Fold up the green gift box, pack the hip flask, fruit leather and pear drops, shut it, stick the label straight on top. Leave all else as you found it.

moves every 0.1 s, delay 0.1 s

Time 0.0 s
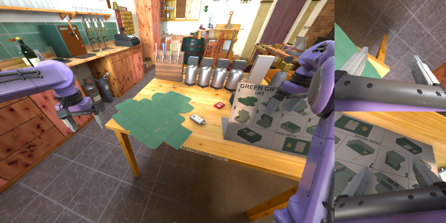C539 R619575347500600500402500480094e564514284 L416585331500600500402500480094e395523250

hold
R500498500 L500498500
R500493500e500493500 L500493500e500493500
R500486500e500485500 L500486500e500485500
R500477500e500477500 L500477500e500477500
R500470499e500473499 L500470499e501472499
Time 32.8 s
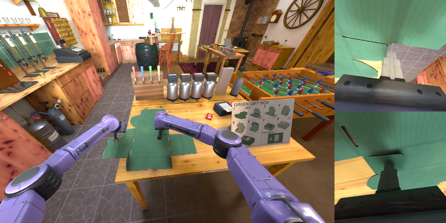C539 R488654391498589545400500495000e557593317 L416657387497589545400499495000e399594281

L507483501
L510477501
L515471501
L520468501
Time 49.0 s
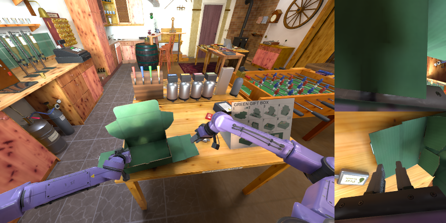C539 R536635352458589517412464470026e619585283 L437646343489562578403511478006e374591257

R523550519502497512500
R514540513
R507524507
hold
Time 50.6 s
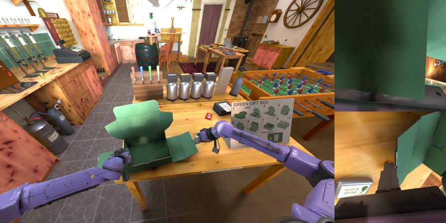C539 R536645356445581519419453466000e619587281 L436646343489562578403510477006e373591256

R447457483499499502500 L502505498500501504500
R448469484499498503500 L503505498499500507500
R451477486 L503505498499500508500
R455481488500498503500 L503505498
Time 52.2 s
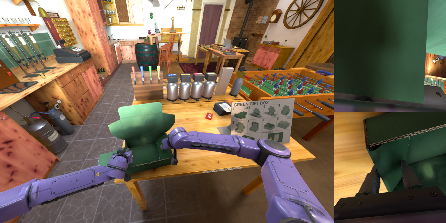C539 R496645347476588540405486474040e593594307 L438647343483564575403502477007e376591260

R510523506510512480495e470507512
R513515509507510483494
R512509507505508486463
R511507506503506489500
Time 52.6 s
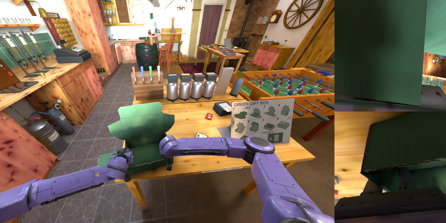C539 R499651348499586550402508484035e584595311 L438647343484563576403503477007e376592260

R512503505502505492500
hold
hold
hold
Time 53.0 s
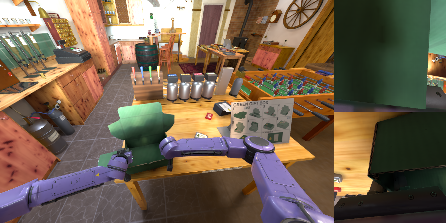C539 R501650348500585552402510484017e583595312 L437647343483562576403502477007e376592260

hold
R506511505499505496496 L502501500501501502510
R506517505498503499500 L502501500501501502509
R505520505498502501500
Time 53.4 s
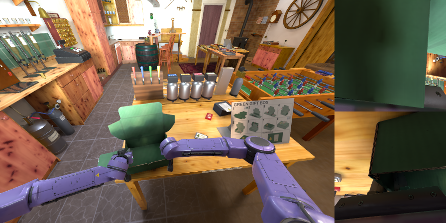C539 R501651348499585552402510483017e584595311 L438647343483562576403502477017e376592261

R505522505498502501500
R505525506
R504526506498502500510
R503526506498502499507e497512498
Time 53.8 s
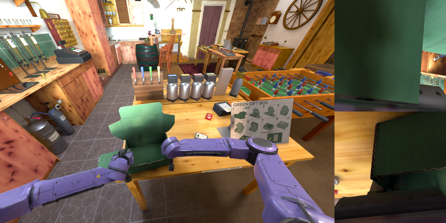C539 R501652350496586552402506482017e586596312 L438647343483561577403501478016e377592262

R499518507500501500500
hold
R499517508501501500500 L499503504
hold
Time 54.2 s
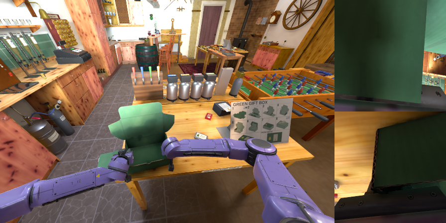C539 R500654349495587549402505482024e585597312 L438647343483561577403501478016e376592262

hold
hold
hold
hold
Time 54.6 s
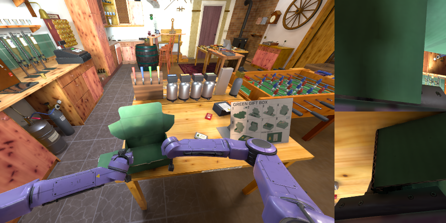C539 R500654349495587548402504482024e585597311 L438647343483561577403501478016e376592262

hold
hold
L498504506
L497505507
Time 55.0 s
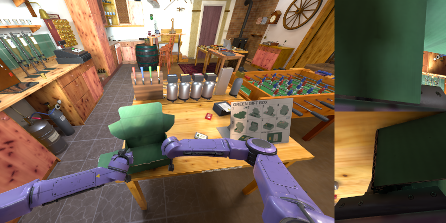C539 R500654349495587548402504482024e585597311 L438647343483561577403501478016e376592262

L497506508
hold
hold
hold
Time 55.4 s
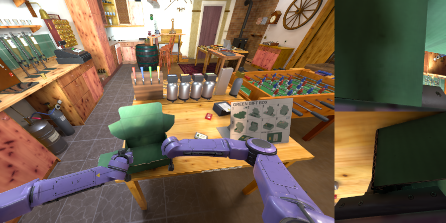C539 R500654349495587548402504482024e585597312 L438647344483561577403501478016e376592262

R499505508502500502500
R499494507501498505476
R499492507502498505500
hold
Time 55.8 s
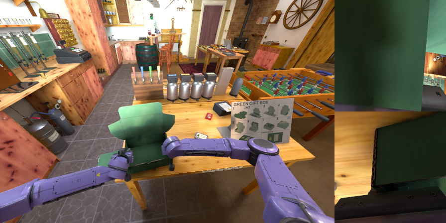C539 R500653348491588547402501480014e587596310 L438647343483562577403501478016e377592261

hold
L500499501501500500511
R503498503 L500481500
L499462499501501499500
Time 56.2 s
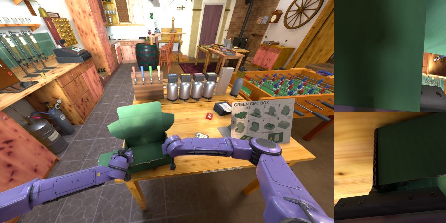C539 R500652348490587548402500478013e588595309 L438647343483562576403501478026e377592261

R502500501500501501500 L491454494498502497500
R500499500 L480460488494504494500
R499499499 L468476483489506490500
L460489480486508487500
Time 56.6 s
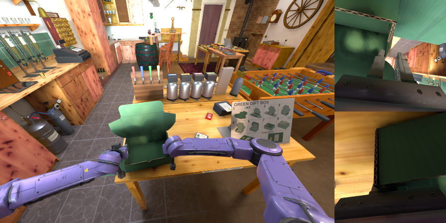C539 R501652349490587549402500480013e588595309 L434635341487565575402504480027e373586256

R499500500500500502500 L456498479484509485500
R500500500499500504500 L454501478484510484500
R501500500499500505500 L454501478484510484500
R502500500499500505500 L454502478484509484500
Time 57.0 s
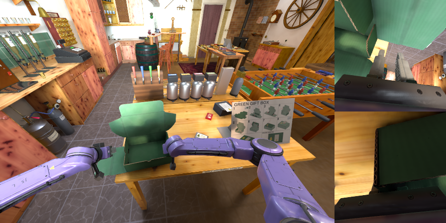C539 R501652349488587549402498480013e589595308 L421634334506578562402517488027e366579238

R501500500499500505500 L454502478484509484500
R501500500499500505500 L455505479484510484500
L459514484487509484500
R500500500500500503500 L463526490491509485500
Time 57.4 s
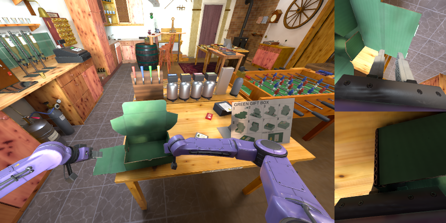C539 R501652349484586548402493480013e592595307 L406635327525585546405532493027e364577224

L469542498495507487500
R500500500 L474550503499505489500
L483541505501503493500
L490524503
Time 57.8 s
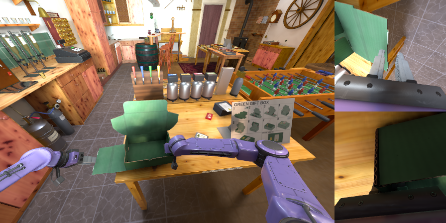C539 R501652349482586548402491480013e593595307 L396647327541583539411545498027e364579224

hold
hold
L500501500500500500500
hold
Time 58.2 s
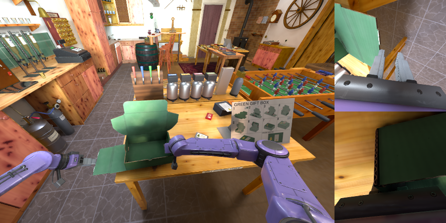C539 R501652349482586548402491480013e592595307 L394651327542581540411547499027e364580226

hold
L504507501500500500474
L509513501
L515513502
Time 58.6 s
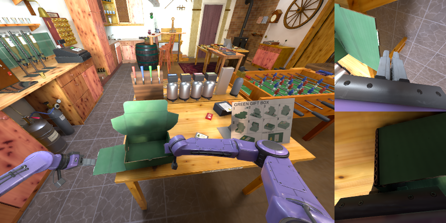C539 R501652349482586548402491480013e593595306 L394652327543581540412547499009e364580226

L519505504
L520488504e501502502
Re501503498 L520469504
L527453505
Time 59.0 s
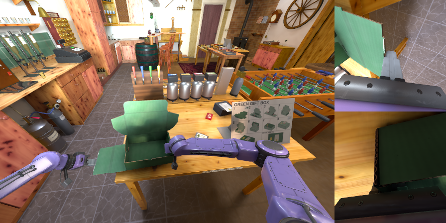C539 R501652349483586548402491480013e593595306 L399654328542582539411547499000e364581228

L537445506
R495498499500499501500 L549449506500501499500
R496499499500499498500 L554458506500501498500
R496499499501499496500 L554470505500502497500
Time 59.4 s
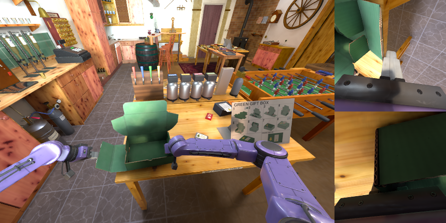C539 R501652349485586548402494480013e592596307 L411637330543581540412547499000e364579228

R497498499501500495500 L549478506500502497500
L545482507501502497500
R498498500501500498500 L543486508501501497540
L545498510500500498540e507503528
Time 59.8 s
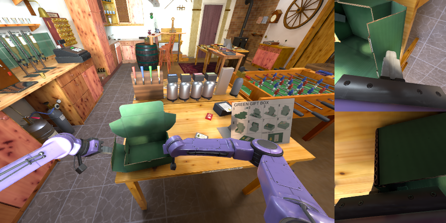C539 R501652349489587549402499479013e589596308 L426630332545580539413549501000e365577235

L546512512500500501540e511506536
R500500500 L542523512501498506526
L534529510502496512519
L524531505502493518500
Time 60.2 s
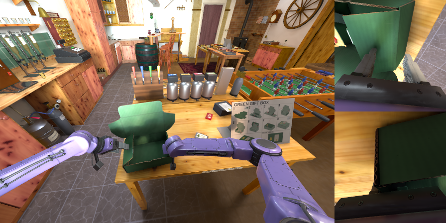C539 R501652349490586549402501478013e589596308 L440633336543581540412547500062e368578245

L515529502502492521496
L508529499502490523500
L501530498502489524488
L497529497502489524500e520503532
